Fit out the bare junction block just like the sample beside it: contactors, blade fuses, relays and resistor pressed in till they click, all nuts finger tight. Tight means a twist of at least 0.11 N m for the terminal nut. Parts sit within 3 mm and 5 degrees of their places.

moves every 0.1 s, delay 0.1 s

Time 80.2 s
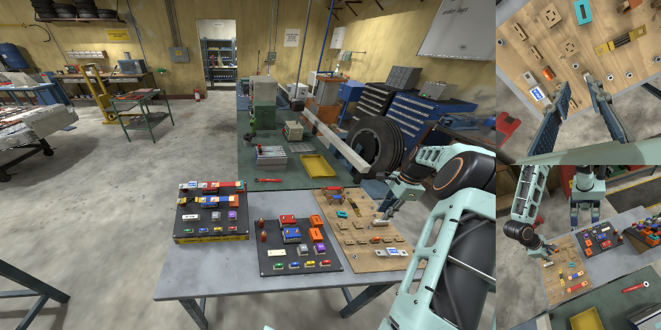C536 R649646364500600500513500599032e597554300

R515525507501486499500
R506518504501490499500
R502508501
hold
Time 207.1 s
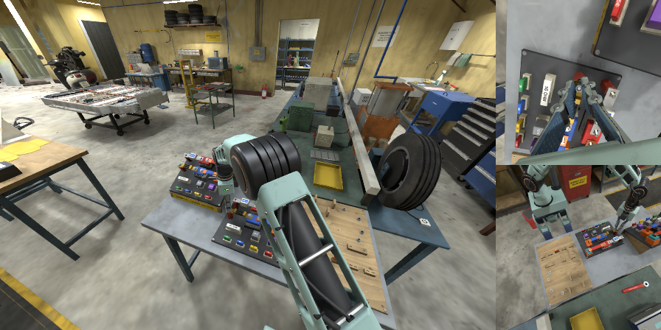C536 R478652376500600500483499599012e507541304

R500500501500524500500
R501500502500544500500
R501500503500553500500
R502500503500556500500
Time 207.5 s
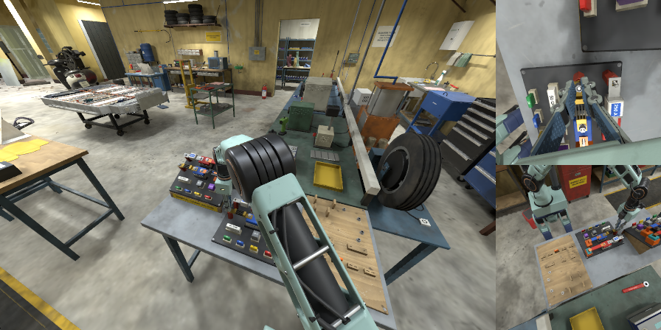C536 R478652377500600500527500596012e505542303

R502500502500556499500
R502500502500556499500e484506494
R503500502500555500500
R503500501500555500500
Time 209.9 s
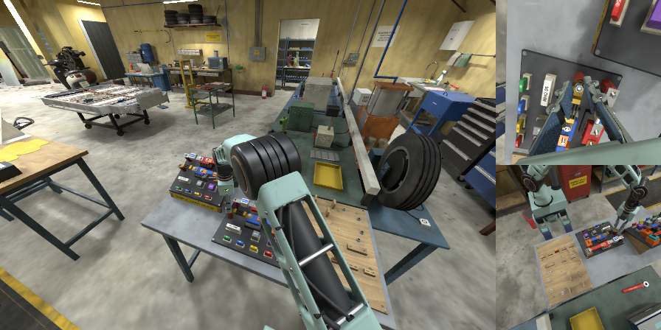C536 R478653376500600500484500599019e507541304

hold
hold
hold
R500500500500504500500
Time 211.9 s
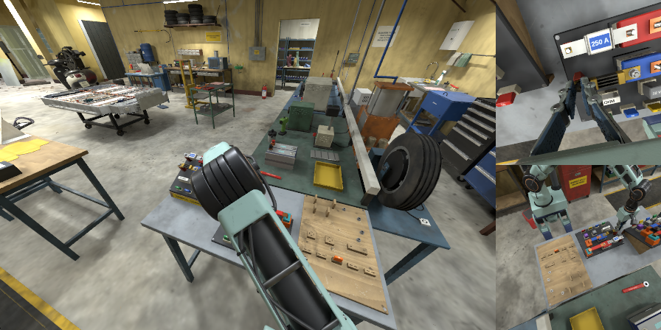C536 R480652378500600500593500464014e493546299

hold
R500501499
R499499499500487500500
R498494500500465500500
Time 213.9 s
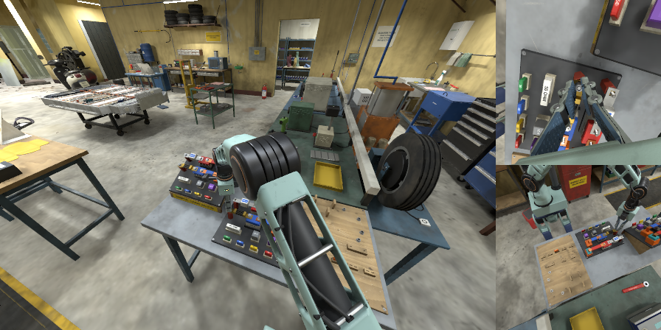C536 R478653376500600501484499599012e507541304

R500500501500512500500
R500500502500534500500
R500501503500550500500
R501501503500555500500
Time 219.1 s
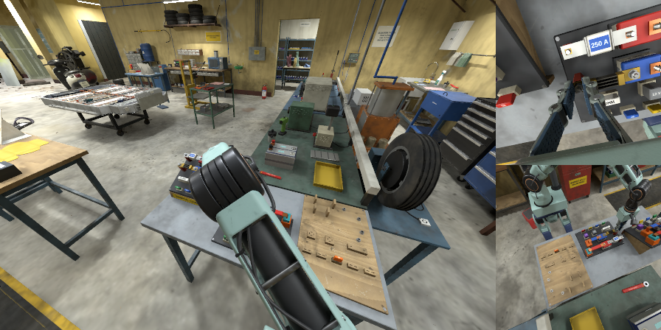C536 R480653378500600500594500465017e492546299

R498492500499456500506
R498494501500447500500e512492503
R497498500500445501500e510494503
R497500499500445500500
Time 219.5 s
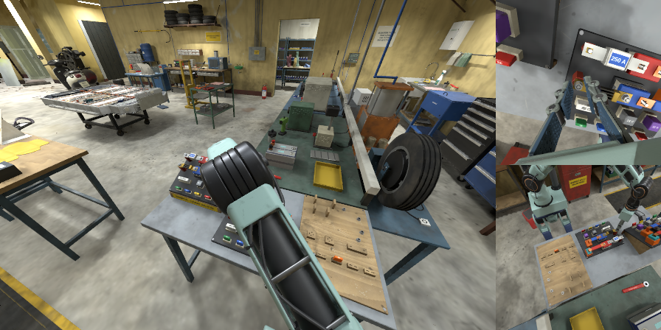C536 R479651378500600500592500539023e497544300

R498500499500445500500
R499502497500445500500
R499504497500444500500
R499505497500445500500
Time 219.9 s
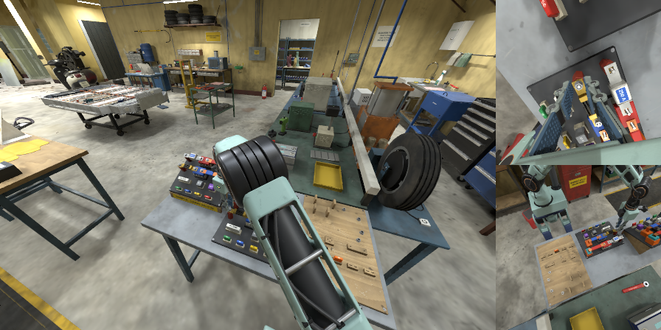C536 R478652377500600501532499595023e503542303

R500505498500449500500e510499505
R500503499500468500500
R499501499500489500477
R500500500
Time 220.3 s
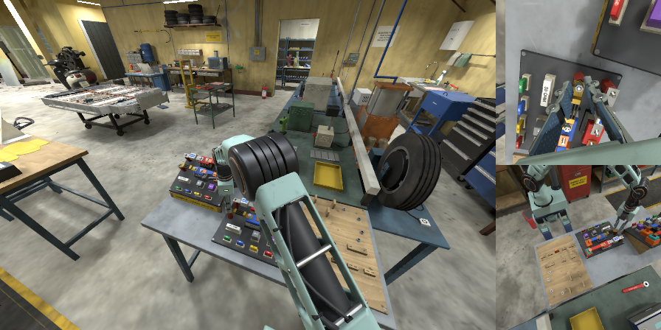C536 R478653376500600501483499599023e506541304

hold
hold
hold
hold
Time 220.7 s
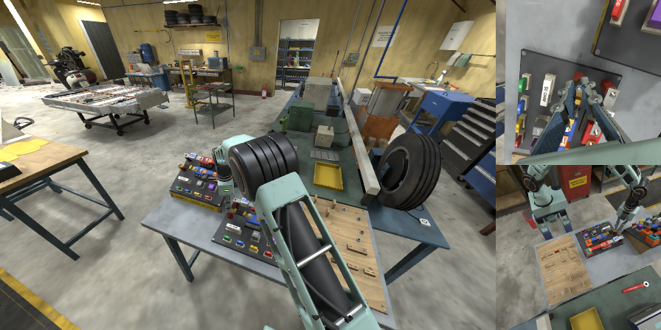C536 R478653376500600501484499599012e506541304

R500500500500504500500
R500500501500523500500
R500500502500544500500
R501500503500554500500
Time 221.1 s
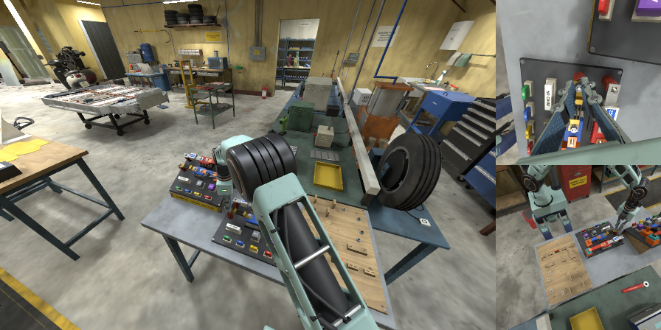C536 R478653377500600500507500600012e505542304

R501500503500556500500
R502500502500555500500e485505494
R502500502500555500500
R503500502500555499500
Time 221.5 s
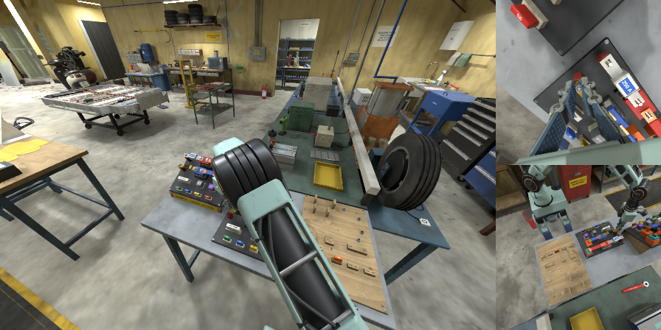C536 R478653377500600500579500561012e500544302

R503500501500554499500
R503500501500555500500
R503500500500552500510e486506493
R502500500500532499505
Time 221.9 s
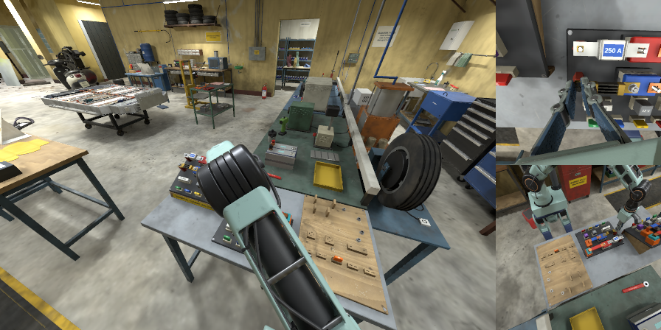C536 R479653378499600500598501482012e495546300

R501500500500511499500
hold
R500500500500496500500
R499496500500476500500
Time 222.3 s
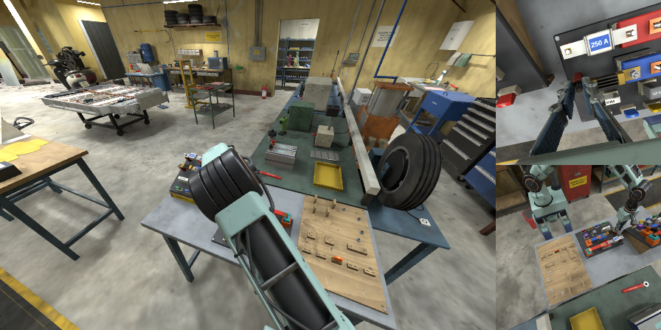C536 R480653378500600500594500466017e492547299

R498492500500456500506
R498493500500447500500
R497498499500445500500
R497500499500445500500
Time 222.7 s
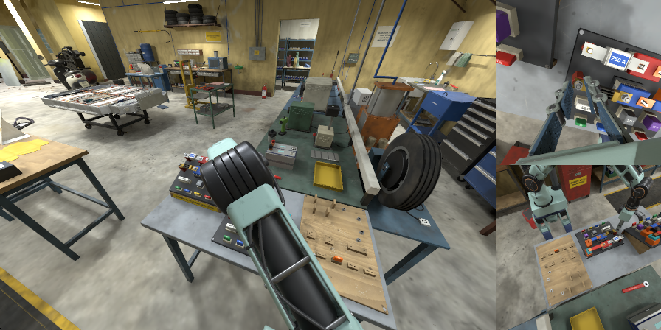C536 R479651378500600500592500538023e498544300

R498500499500444500500e510496504
R498502498500444500500
R498504497500445500500
R499505497500445501500
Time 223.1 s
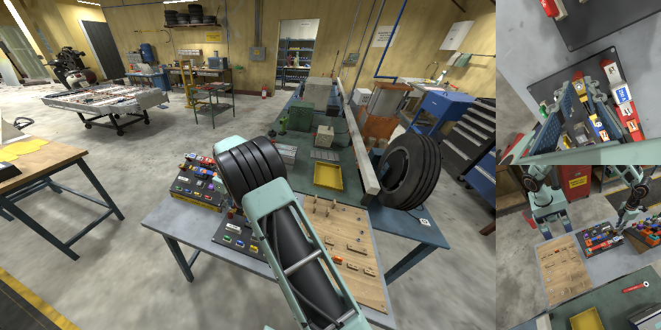C536 R478651377500600500542500591023e501542302

R500505498500449501500
R500503498500468500500
R500501499500489500477
hold
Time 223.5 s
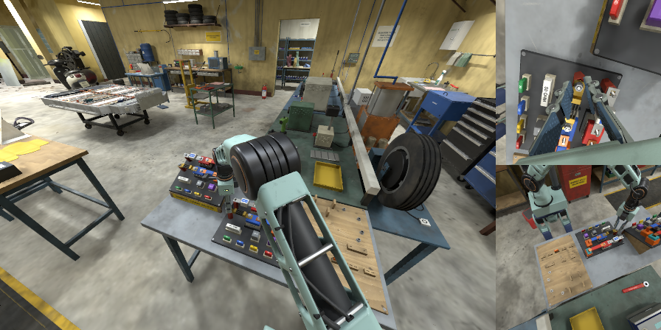C536 R478653376500600500484500599023e507541304

hold
R500500500
hold
hold
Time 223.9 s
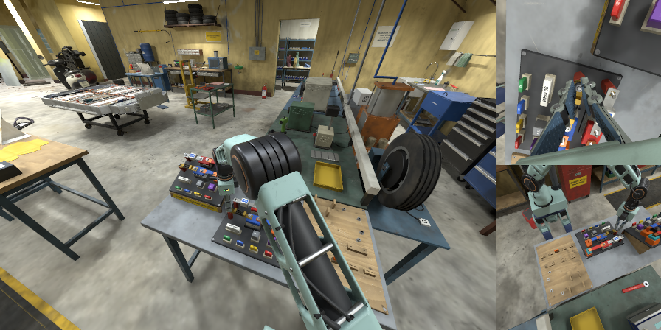C536 R478653376500600500484500599012e507541304

R500500500500504500500
R500500501500523500500e491502497
R500500502500544500500
R500500503500553499500
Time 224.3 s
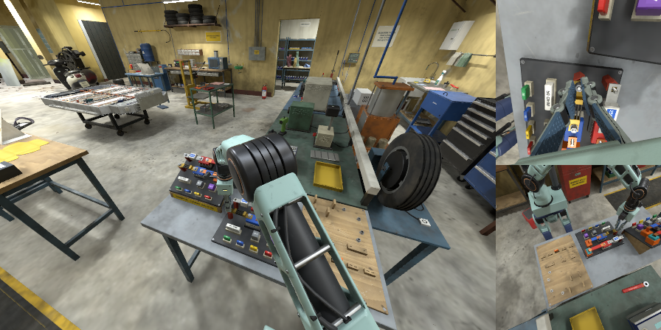C536 R478653377500600500508500600012e505542304

R501500503500554499500
R502500503500555500500
R502500502501555500500e485505494
R503500502500555499500
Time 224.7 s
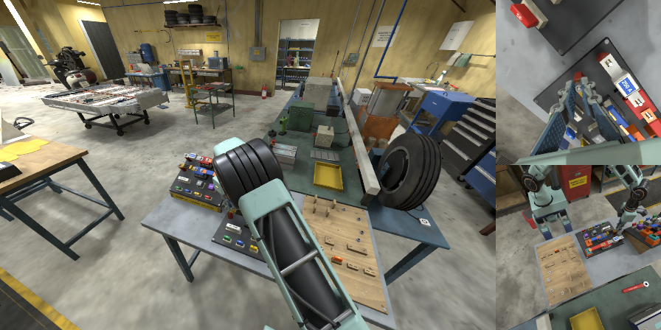C536 R478653378499600500579501561012e500544302

R503500502500555499500
R503500501500555499500
R503500501501552499500
R502500501501532499500e490503495
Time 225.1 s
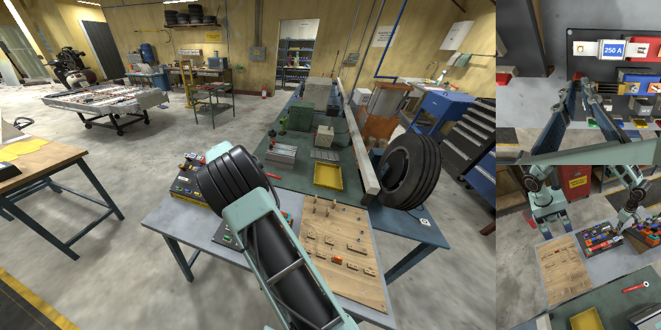C536 R479653378500600499599500483012e494546300

R501500501500511500500
R501500501500502500500
hold
R501500501501499499510
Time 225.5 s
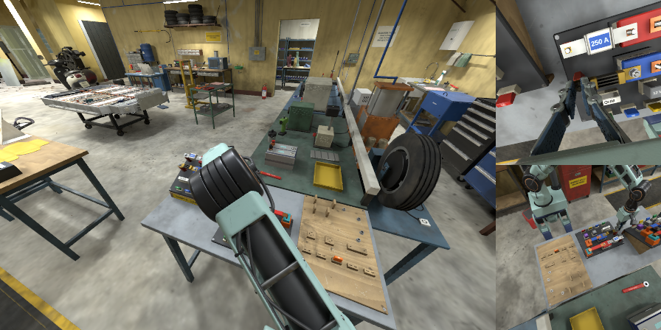C536 R480653378500600500593500464012e492547299

R501500501500499500505
R500500500500499500500
hold
R500499499500496500500
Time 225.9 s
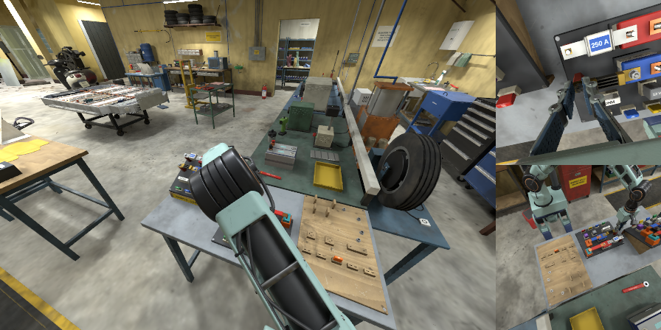C536 R480653378500600500594500465017e492547299

R499496500500477500500
R498492500500456500506
R498493500500447500500e511494503
R497498500500445500500
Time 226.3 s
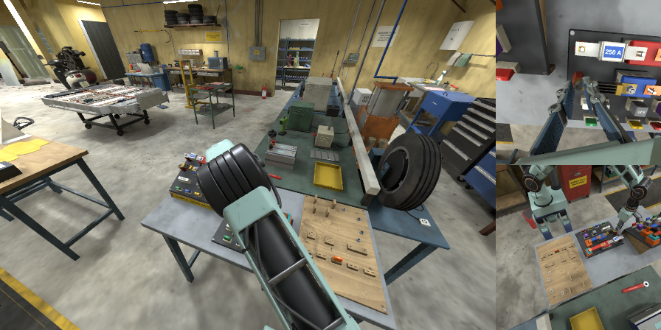C536 R479651378500600500600500508023e495545299

R497500499500445500500
R498500499500444500500
R499502498500445500500
R498504497500445500500e511497505
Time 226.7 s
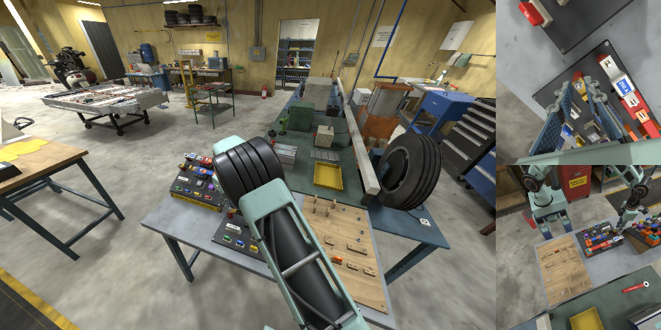C536 R478651378500600500560500580023e500542301

R499505497500445500500e510498505
R500505497500449500500e511499506
R500503498500468500500e507499504
R500501500500489500477
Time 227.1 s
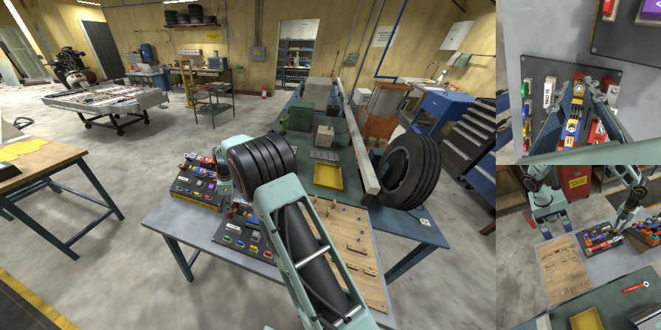C536 R478653376500600500485500599023e506541304

hold
hold
hold
hold
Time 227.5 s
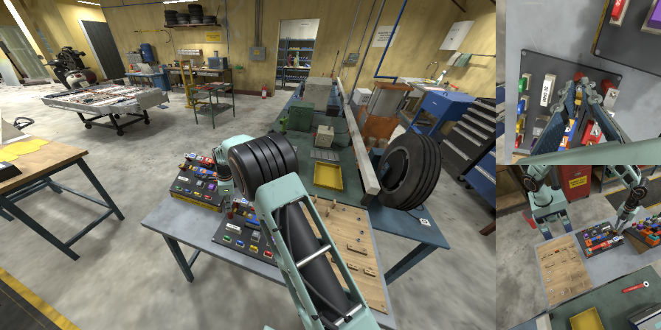C536 R478653376500600500484500599013e506541304

hold
R500500500500504500500
R500500501500523500500
R500500502500544500500
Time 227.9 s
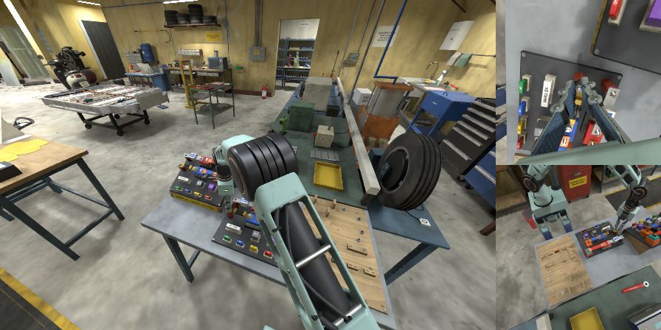C536 R478653376500600500491500600012e506541304

R501500503500554500500
R501500503500555500500e485505495
R502500502500555500500
R502500502500555499500
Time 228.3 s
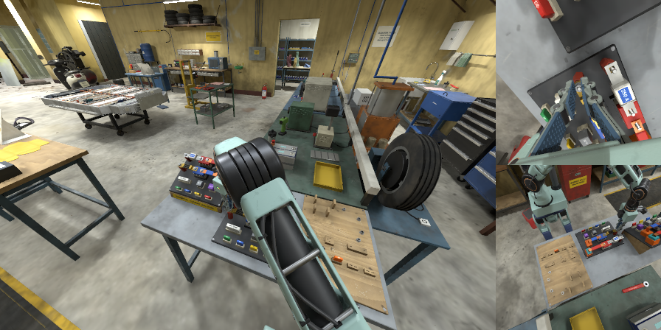C536 R478653377500600500565500576012e501543302

R503500502500555499500
R503500501500556500500
R503500501501555499500e485506493
R503500500500551499500
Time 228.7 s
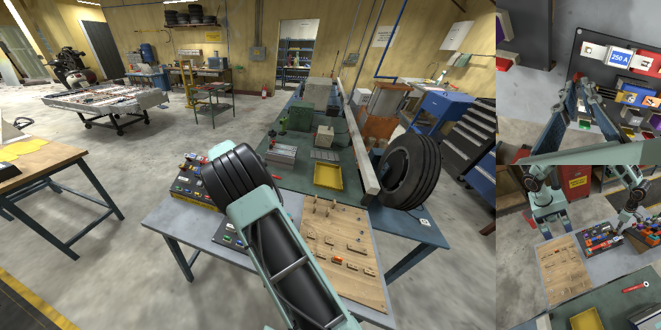C536 R479653378499600500600501502012e496545300

R502500500500531499500
R501500500500511500500
hold
hold
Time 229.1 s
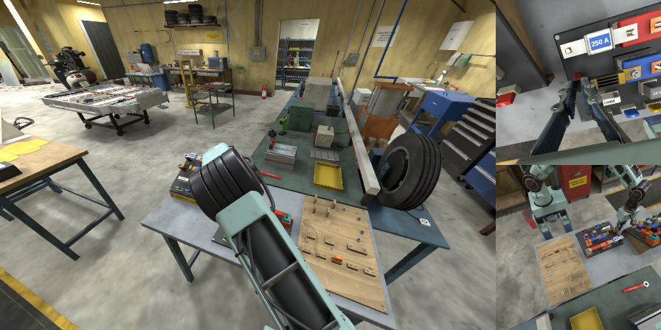C536 R480653378499600500593501464012e492547299

R501500501500499499510
R501500501500500499505
R501500501500500500500
hold
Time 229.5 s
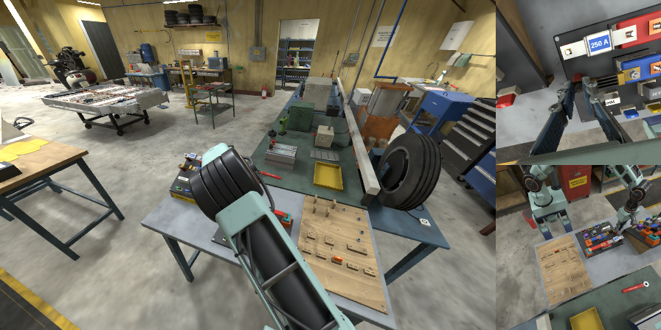C536 R480653378500600500593500464017e492547299

R499498499500487500500
R498493499500465500500
R498492500500450500506e510493502
R498495500500445500500e510494503
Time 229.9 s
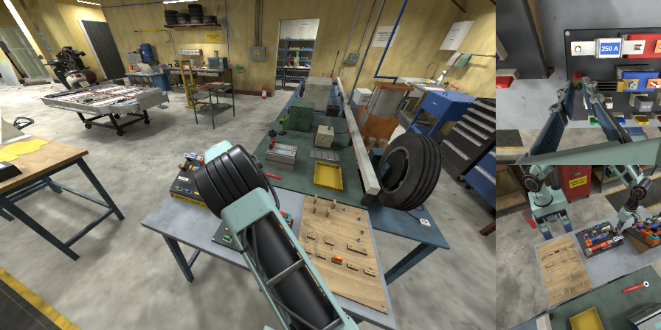C536 R479651378500600500600500509018e495545299

R496500499500445500500e511495504
R497500499500444500500e513495505
R498501498500445500500
R498503498500445501500
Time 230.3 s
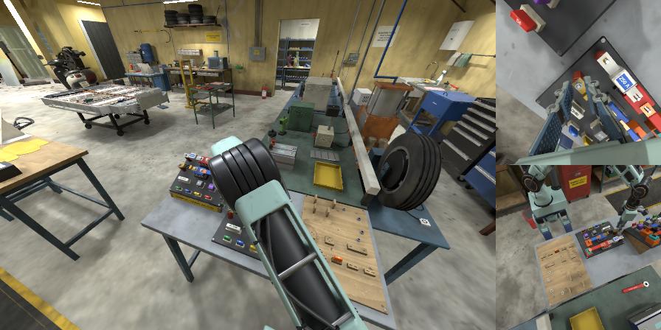C536 R478651377500600500568499573023e499543301

R499505498500445500500
R500505497500445500500e510498505
R499504497500456500500
R500502499500479500500
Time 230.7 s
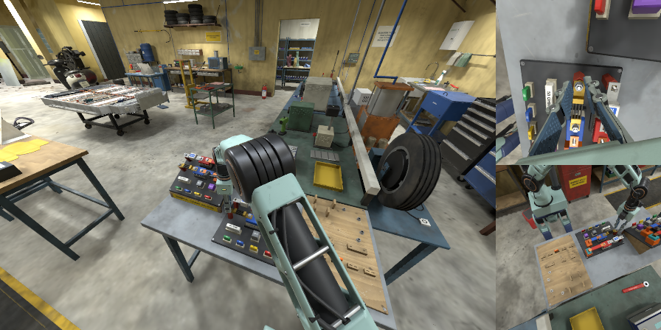C536 R478653376500600500494500600023e505542303

R500500500500495500477
hold
R500500500
hold
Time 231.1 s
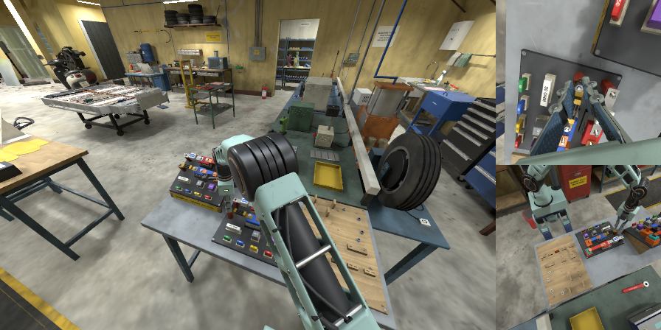C536 R478653376500600501484499599013e506541304

hold
hold
R500501501500509500500
R500501501500525500500
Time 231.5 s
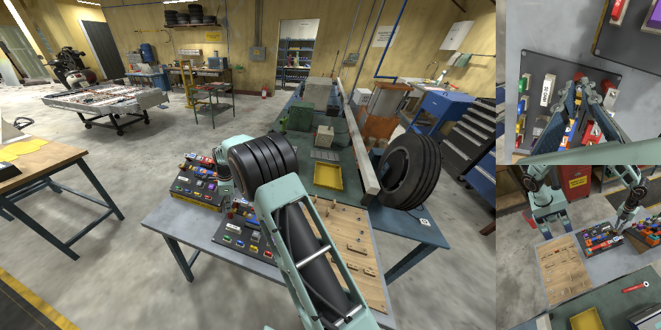C536 R478653376500600501486499599012e506541304

R500501502500536500500
R501501502500539500500
R501501502500539500500
R501501502500540500500
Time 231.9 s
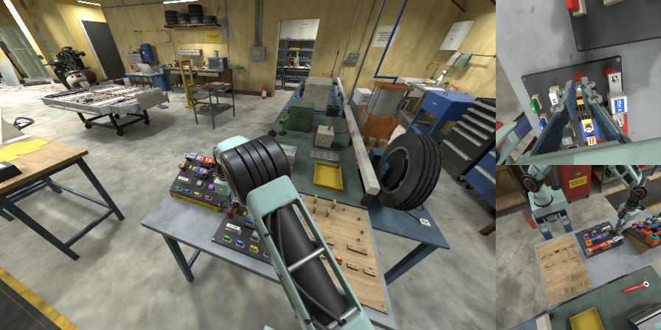C536 R478653377500600500544500590012e502543303

R501500502500542500500e487505495
R502500502500543500500
R502500502500546499500
R503501501500547499500
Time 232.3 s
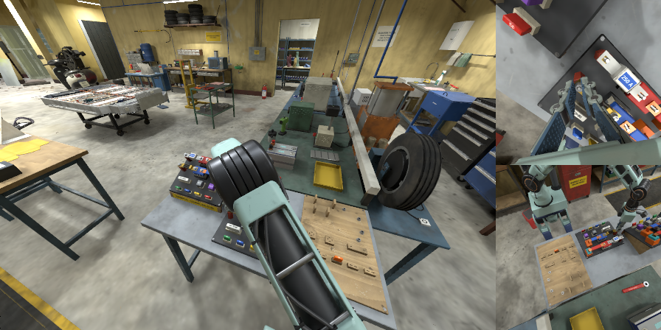C536 R479653378499600500585501553013e498544301

R502501501501537499500
R501501501501519500500
hold
hold
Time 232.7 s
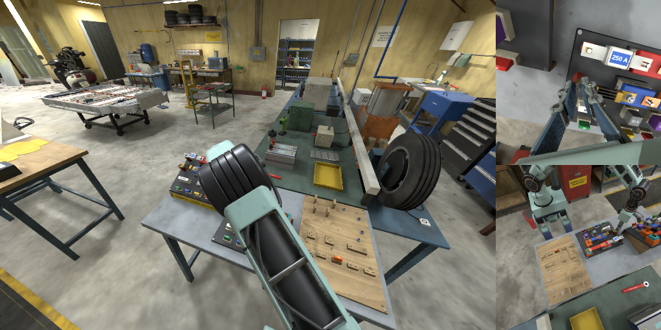C536 R479653378500600500599500513014e495545300

R501500500500500500510
R501500500500500500505
hold
hold
